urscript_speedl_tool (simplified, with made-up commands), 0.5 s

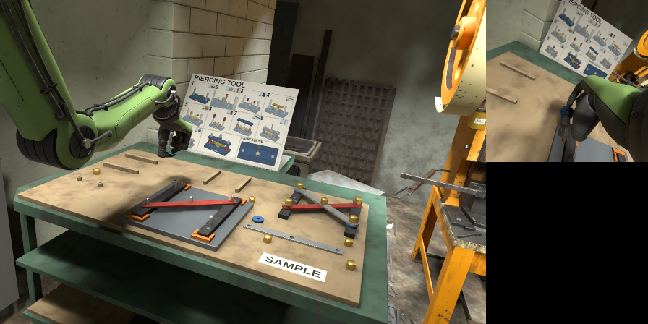R -163 331 916, -9 99 5, 44 0 90, 12, tips 17 27 107, 18 64 108, 6 45 63, -11 43 55. Base. Camera 427, 3 34 94, 99 -10 0

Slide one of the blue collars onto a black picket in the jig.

speedl(in_tool([-0.105, -0.092, 0.055, -0.03, 0.06, 0.31]), a=5)
rq_move(255)
set_thumb([0.000, 0.000, 0.000])
set_index([0.000, 0.000, 0.000])
set_middle([0.000, 0.000, 0.000])
set_ring([0.000, 0.000, 0.000])
set_base([0.000, 0.000, 0.000])
